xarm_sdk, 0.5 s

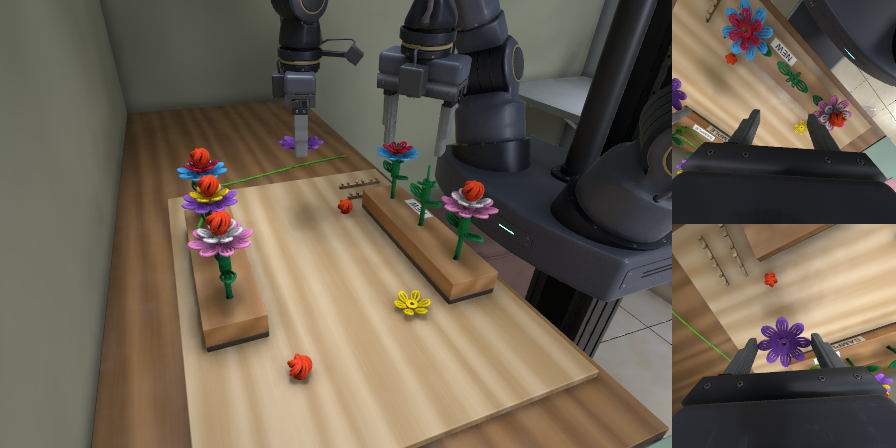R 476 -158 171, 1 0 -100, 29 96 1, 77. L 357 14 218, -4 -6 -100, -61 79 -2, 68. Base. Camera 681 511 432, -32 -79 -53, -93 37 2
right.set_servo_cartesian([476.2, -157.9, 170.8, 179.6, 0.5, 162.9])
right.set_gripper_position(595)
left.set_servo_cartesian([356.7, 14.3, 218.3, -178.7, -3.8, -142.2])
left.set_gripper_position(522)
base.move(0.0, 0.0, 0.0)

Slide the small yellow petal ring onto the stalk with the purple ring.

right.set_servo_cartesian([363.4, -101.5, 190.8, 179.9, 0.2, 147.3])
right.set_gripper_position(592)
left.set_servo_cartesian([399.4, 121.6, 204.9, -179.6, -6.6, -110.5])
base.move(0.0, -0.1, 0.0)
